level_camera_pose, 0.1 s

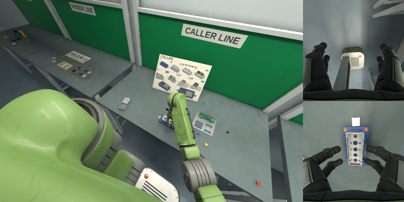R 148 669 372, 8 99 15, -52 17 -84, 57, tips 18 -37 137, 18 36 137, -18 36 137, -18 -36 137. L -491 640 259, 0 100 0, 61 0 79, 126, tips 18 74 147, 18 -74 147, -18 -74 147, -18 74 147. Base. Camera 735, 0 78 62, 100 0 0
R537667343508599515448517416057t500500500i500500500m500500500r500500500 L377660315500600500561500579126t500500500i500500500m500500500r500500500 B500500500

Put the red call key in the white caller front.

R545667337508599513448516416035t500511494i500488494m500489494r500512494
